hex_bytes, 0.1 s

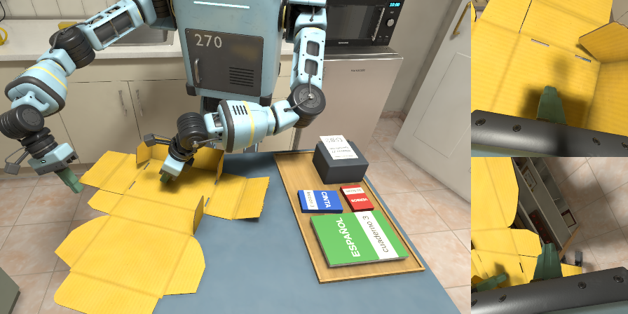R -414 580 547, 42 89 -17, -88 45 18, 0. L -189 594 607, -46 88 11, 17 -4 99, 0. Base. Camera 612, 2 64 77, 100 -3 0

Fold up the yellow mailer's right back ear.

7E781489885281181AFFF7FD800806800800800FFF800800800
